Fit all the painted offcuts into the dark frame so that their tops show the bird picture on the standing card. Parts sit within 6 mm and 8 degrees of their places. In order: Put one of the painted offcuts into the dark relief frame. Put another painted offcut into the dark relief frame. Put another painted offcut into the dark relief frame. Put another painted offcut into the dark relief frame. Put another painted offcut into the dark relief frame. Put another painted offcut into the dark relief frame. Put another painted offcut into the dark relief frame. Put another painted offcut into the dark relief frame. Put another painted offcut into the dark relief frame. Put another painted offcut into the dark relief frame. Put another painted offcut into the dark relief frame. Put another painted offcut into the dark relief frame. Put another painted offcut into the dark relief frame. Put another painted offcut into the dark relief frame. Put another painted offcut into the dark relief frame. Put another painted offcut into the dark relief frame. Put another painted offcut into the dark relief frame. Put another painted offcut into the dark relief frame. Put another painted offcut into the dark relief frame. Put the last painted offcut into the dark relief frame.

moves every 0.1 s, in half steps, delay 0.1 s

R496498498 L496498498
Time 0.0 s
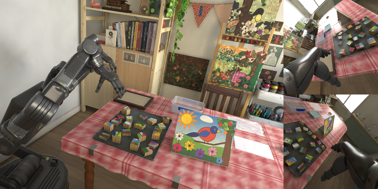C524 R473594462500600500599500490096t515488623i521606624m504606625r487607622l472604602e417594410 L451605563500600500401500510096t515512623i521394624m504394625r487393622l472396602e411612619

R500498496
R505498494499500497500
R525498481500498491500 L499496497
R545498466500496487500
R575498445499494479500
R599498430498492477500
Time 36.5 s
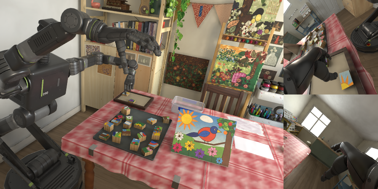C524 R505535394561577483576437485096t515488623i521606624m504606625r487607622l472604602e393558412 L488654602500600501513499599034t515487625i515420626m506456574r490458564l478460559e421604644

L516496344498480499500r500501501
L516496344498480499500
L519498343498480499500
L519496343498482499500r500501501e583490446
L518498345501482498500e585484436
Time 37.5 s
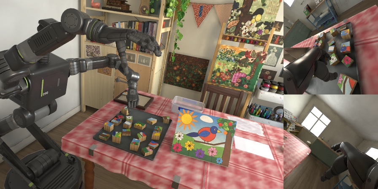C524 R505535394561577483576437485096t515488623i521606624m504606625r487607622l472604602e393557412 L498654532499600500484500599034t515487625i515420626m506456574r490460566l479461560e454600621

L503510466
L501504487501498498500
hold
hold
hold
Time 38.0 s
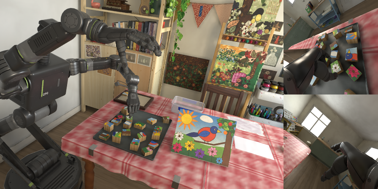C524 R505534394561577483576437485096t515488623i521606624m504606625r487607622l472604602e393558412 L499656523500600500479500598034t515487625i515420626m506456574r490460566l479461560e459599615

hold
hold
hold
L497498501
hold
L497500501
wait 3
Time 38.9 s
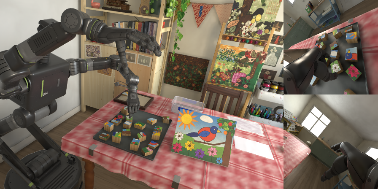C524 R505535394561577483576437485096t515488623i521606624m504606625r487607622l472604602e393558412 L499656523500600500480500598034t515487625i515420626m506456574r490460566l479461560e459599615

L500508500
L502520501
L502532501
L500532500t500498500i500503500
L498524499t500495500i500505500
L498514499i500505500
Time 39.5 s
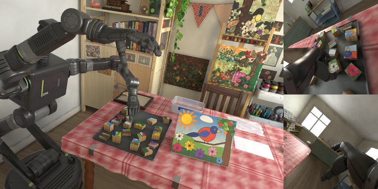C524 R505535394561577483576437485096t515488623i521606624m504606625r487607622l472604602e393558412 L500661523500600500480500598033t515487625i515420626m506456574r490460566l479461560e460601614

Lt500495500i500506500
L497502501t500496500i500506500
Lt500496499
Lt500489498i501511498m500500497r500499498l500500498
Lt501483497i502517496r500500497l501500497
Lt501483497i502517496m500500497
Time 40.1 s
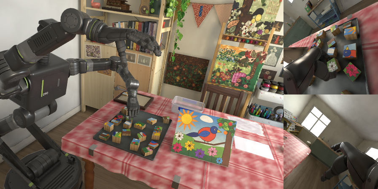C524 R505535394561577483576437485096t515488623i521606624m504606625r487607622l472604602e393558412 L500664523500600500480500598026t515482624i515426626m506456573r490460565l479461559e460602614

Lt501481496i502519495m500500497r500500497l501499497
L498490499i502518496m500500497r500500497
L498478499m500500497l500500498
L499454502m500500497r500500497l500500498
L497430507
L494426522500504500500m500500497r500499497l500499498
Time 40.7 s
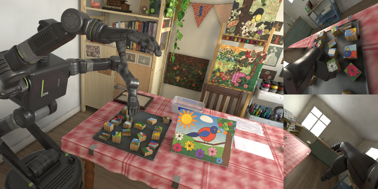C524 R505535394561577483576437485096t515488623i521606624m504606625r487607622l472604602e393558412 L500660523500600500480500598025t515481624i515426625m507456568r490460561l479460555e459601615

L488446545500508500500
L481474577500514500500m500500497r500499498l500499498e458498551
L477490606500518500500e442504566
L473496629500522500500
L468498642500526500500m500499499r500499499l500499499
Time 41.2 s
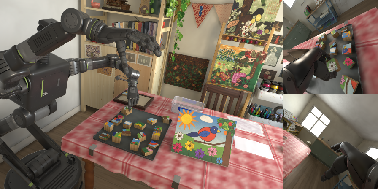C524 R505534394561577483576437485096t515488623i521606624m504606625r487607622l472604602e393557412 L497650536500600500487500599025t515481624i515426625m507456564r490459557l478459552e452599624

L467498646499528502500
L466498648501528503500
L466498648502526501500r499499499
L468498648502526501500
L469498647502526501500
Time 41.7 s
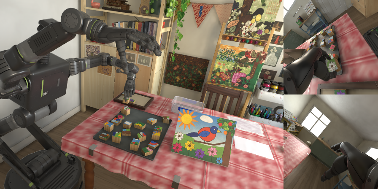C524 R505535394561577483576437485096t515488623i521606624m504606625r487607622l472604602e393558412 L489650570500600499508501600026t515481624i515426625m507455563r490458556l478458551e432603639

L469500645502526501500
L471508628502524501500
L477520606502520501500
L483528574502514501500
L488526543502508501500
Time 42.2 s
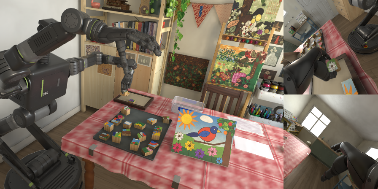C524 R505535394561577483576437485096t515488623i521606624m504606625r487607622l472604602e393558412 L482652601501600499527501596026t515481624i515426625m507455563r489457556l478458551e419604645

L493514519e501508503
hold
hold
L498498499
hold
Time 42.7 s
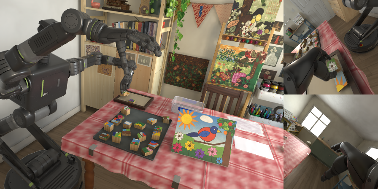C524 R505535394561577483576437485096t515488623i521606624m504606625r487607622l472604602e393558412 L481656607500600500530500595026t515481624i515426625m507455563r489457556l478458551e418605645

hold
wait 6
L498506499500502500500
L498512499
L498512499
L499506502
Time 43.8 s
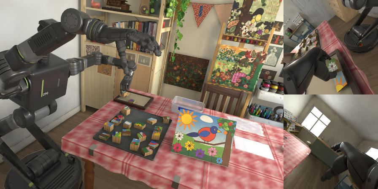C524 R505535394561577483576437485096t515488623i521606624m504606625r487607622l472604602e393558412 L481657607500600500531500595026t515481624i515426625m507455563r489457556l478458551e418605645

L497504501
L497506501
L498506499
L498506499
hold
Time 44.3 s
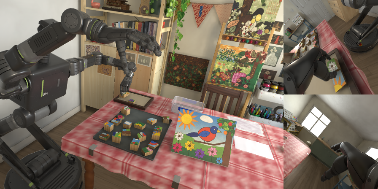C524 R505535394561577483576437485096t515488623i521606624m504606625r487607622l472604602e393558412 L481659607500600500531500595026t515481624i515426625m507455563r489457556l478458551e418605645

hold
hold
Lt500486497i502514497
L498498499t500495499i501505499
Lt500501500i500499500
Li500499500
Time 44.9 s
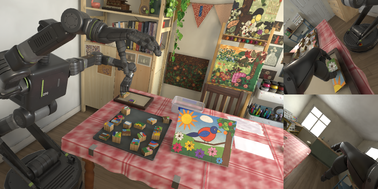C524 R505535394561577483576437485096t515488623i521606624m504606625r487607622l472604602e393558412 L481660607500600500531500595026t515482624i515426625m507455563r489457556l478458551e418605645

Lt501502500i500498500
Lt500502500i500498500
Lt500504500i500496500
Lm500500501r500500501
Lt500501500m500501505r500502503l500501501
Lm500501506r500502506l501502505
L498494499m500500506r500501504l501503505
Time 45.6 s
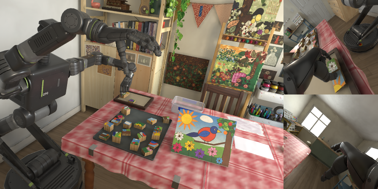C524 R505535394561577483576437485096t515488623i521606624m504606625r487607622l472604602e393558412 L481660607500600500531500595034t515487624i515421625m507456564r490458557l478458551e418605645

L498484499m500500506r500500503l501502506
L497470496502500501500m500500505r500500502l500500503
L497460488502504501500m500500504l500499503
L498458472500508500500t500497500i500503500r500501504l500500502
L500470445500516500500t500496500i500504500r500500503
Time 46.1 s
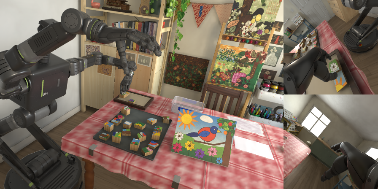C524 R505535394561577483576437485096t515488623i521606624m504606625r487607622l472604602e393558412 L481656607500600500532500595033t515486624i515420625m507456573r490459562l478460558e419605645

L501484414500524500500t501491499i501509499m500500498r500500501l501500499
L503496382500534500500t500498500i500502500m500500501r500500501l501500500
L503498362500540500500i500499500m500500501l501500501
L504498351500542500500e596486446
L503498349500542500500e604484430
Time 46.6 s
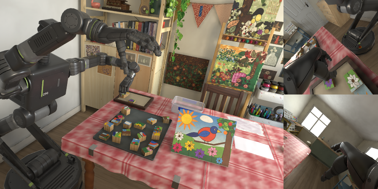C524 R505535394561577483576437485096t515488623i521606624m504606625r487607622l472604602e393558412 L482653586500600500551500586025t515481624i515426625m507456574r490460565l479461559e431604640

L504496347498542499500t500501500e605482417
L503498349498542499500e606486402
L503498353498542499500
L502498359500540500500
L501506381500534500500
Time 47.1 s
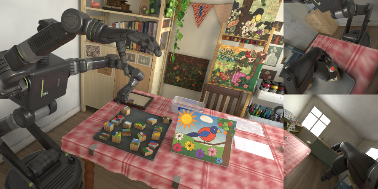C524 R505535394561577483576437485096t515488623i521606624m504606625r487607622l472604602e393557412 L484653551500600501577500564028t515483624i515424625m507456574r490460566l479461560e455600620

L500512405498526499500
L499516440498516499500
L499514469498510499500
L498508490
hold
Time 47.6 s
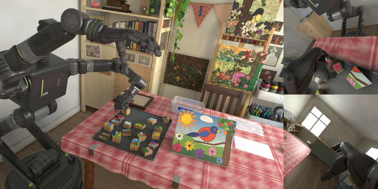C524 R505535394561577483576437485096t515488623i521606624m504606625r487607622l472604602e393557412 L485656531499600501588500547028t515483624i515424625m507456574r490460566l479461560e467602602

hold
hold
L500508500e501496498
L502520501499498497500
L502532501
L499538502
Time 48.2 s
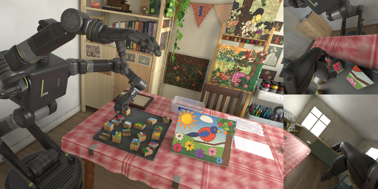C524 R505535394561577483576437485096t515488623i521606624m504606625r487607622l472604602e393558412 L485658530500600500588500547028t515483624i515424625m507456574r490460566l479461560e467601602

L497538501
L497532501t500497500i500503500
L498520499t500495500i500505500
L497512501
Lt500496500i500505500
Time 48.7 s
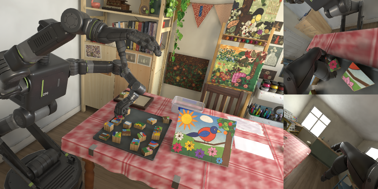C524 R505535394561577483576437485096t515488623i521606624m504606625r487607622l472604602e393558412 L485666531500600500588500548025t515481624i515426625m507456574r490460566l479461560e467605602

Lt500501500i500501500
Lt500494499i501506499m500500499r500500499l500500499
Lt501488497i502512497m500500497r500500497l500500497
Lt501482496i502517496
Lm500500497r500500497l501500497
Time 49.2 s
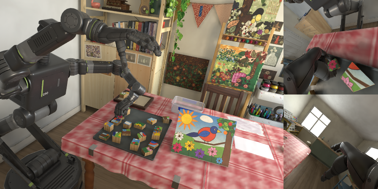C524 R505535394561577483576437485096t515488623i521606624m504606625r487607622l472604602e393558412 L485667531501600500588500548021t515478624i515429625m507456573r490460565l479461559e467605602

Lm500500497r500500497l501499497
L498490499i502516496m500500497
L500478500m500500497r500500497l500500498
L499454502502498501500t502483496m500500497r500499497l500500498
L497428505502494501500e497470507
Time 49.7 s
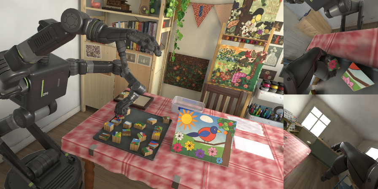C524 R505535394561577483576437485096t515488623i521606624m504606625r487607622l472604602e393558412 L485665531501600500588500548020t515477624i515430625m507456568r490460560l479460554e467605602

L497424516500484500500m500500497r500499498l500499498e485468528
L494440532500470500500e472474551
L492468549500454500500m500500497r500499498l500499498
L490486564500440500500
L492496574500430500500
